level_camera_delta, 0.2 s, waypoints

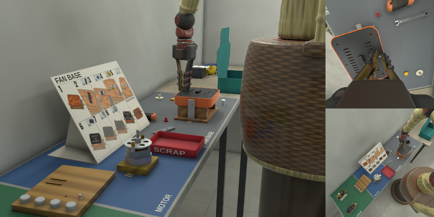R 90 293 1398, 0 100 0, -84 0 55, 15. Base. Camera 414, 0 27 96, 100 0 0

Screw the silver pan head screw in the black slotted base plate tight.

R504502497500418500500 B500499500
